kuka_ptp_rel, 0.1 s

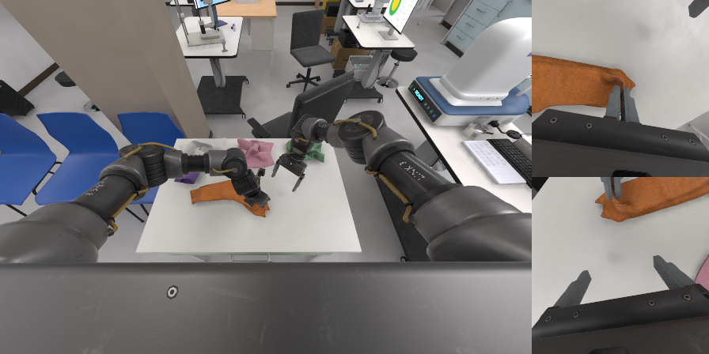R joints 75 1 -127 42 -52 45 1, 535 -84 855, -38 33 -86, 64 77 1, 108. L joints 61 13 -96 93 -62 -30 121, 434 19 849, 9 -23 -97, -64 -76 12, 4. Torso joints 871. Base. Camera 119 0 1553, 53 0 -85, 0 -100 0

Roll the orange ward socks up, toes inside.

L: PTP_REL {A1 0.05, A2 -1.98, A3 -0.79, A4 -1.60, A5 -1.95, A6 -0.72, A7 1.48}
L: GRIP(6.1)
